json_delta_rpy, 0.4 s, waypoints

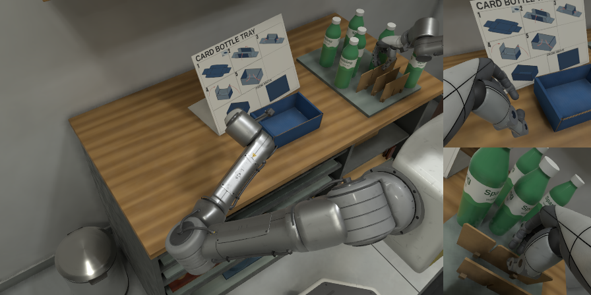R 616 -559 111, 0 0 -100, 100 -1 0, 14, tips 16 35 134, 25 65 135, 6 65 135, -11 44 71. L 597 83 136, -1 -50 -87, -100 2 0, 9, tips 17 -32 122, 18 -69 124, 7 -47 80, -11 -43 71. Base. Camera -117 688 1115, 54 -37 -75, -56 -83 1

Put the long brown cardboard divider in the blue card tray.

{"right": {"position": {"x": 0.8, "y": -1.0, "z": -14.2}, "rotation": {"roll": -0.1, "pitch": -0.1, "yaw": 0.0}, "grip": 0.01, "thumb": {"thumb_x": 1.2, "thumb_y": 6.7, "thumb_z": 0.6}, "index": {"index_x": 0.0, "index_y": -8.0, "index_z": 0.0}, "middle": {"middle_x": 0.0, "middle_y": -7.7, "middle_z": 0.2}, "ring": {"ring_x": 0.0, "ring_y": -0.4, "ring_z": 0.4}}, "left": {"position": {"x": 0.3, "y": -0.1, "z": -0.1}, "thumb": {"thumb_x": -0.3, "thumb_y": -0.1, "thumb_z": 0.0}, "index": {"index_x": -0.7, "index_y": -0.2, "index_z": 0.1}, "middle": {"middle_x": -0.1, "middle_y": -0.3, "middle_z": -0.7}, "ring": {"ring_x": 0.0, "ring_y": 0.2, "ring_z": -0.2}}, "base": {"forward": 0.0, "left": -0.1, "turn_left": 0.0}}
